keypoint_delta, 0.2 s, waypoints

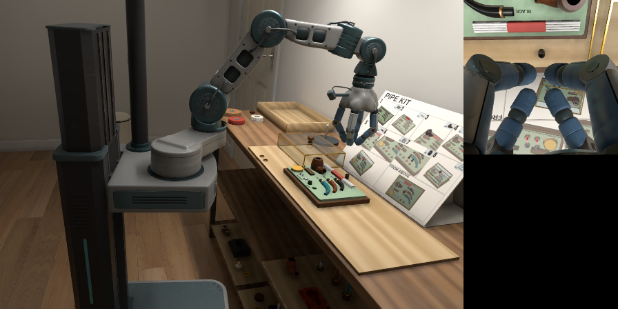R 388 327 1007, 0 100 0, 50 0 86, 19, tips 0 -19 157, 19 0 157, 0 19 157, -19 0 157. Base. Camera 474, 2 37 93, 100 -6 0

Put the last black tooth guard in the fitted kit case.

R503521501503500504498500496t500501500i500500500m500500500r500500500 B500500500
